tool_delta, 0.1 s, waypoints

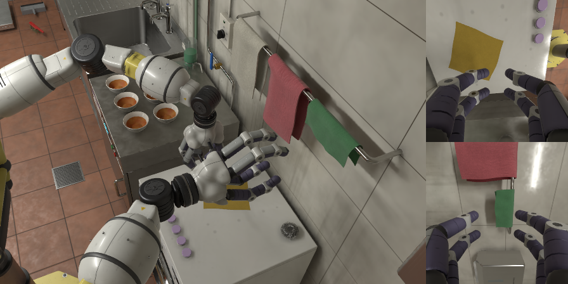R 195 835 704, 91 0 43, 0 -100 0, 95, tips 29 -60 235, 29 60 235, -29 61 235, -29 -60 235. L 3 1254 1034, -2 100 -1, -94 -2 -33, 40, tips 29 33 235, 29 -33 235, -29 -33 235, -29 33 235. Camera 2262, 3 74 68, 100 -4 0

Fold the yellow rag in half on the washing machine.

R499501499500500500501t500499500i500501500m500501500r500500500 L540454554502500527501t500500500i500500500m500500500r500500500
